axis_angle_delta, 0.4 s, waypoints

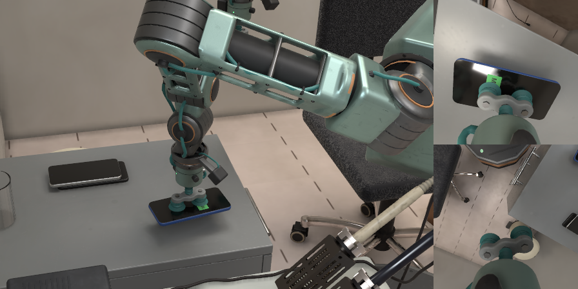R 505 -70 247, 0 0 -100, 0 100 0, 40. L 427 256 45, 1 0 -100, 58 81 0, 0. Camera -144 1192 887, 41 -74 -54, -87 -50 3

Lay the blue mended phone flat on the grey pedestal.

right position: 0.0 0.0 0.0
left position: -3.3 -0.2 -4.0; rotation: -0.03 0.12 0.99 2.6
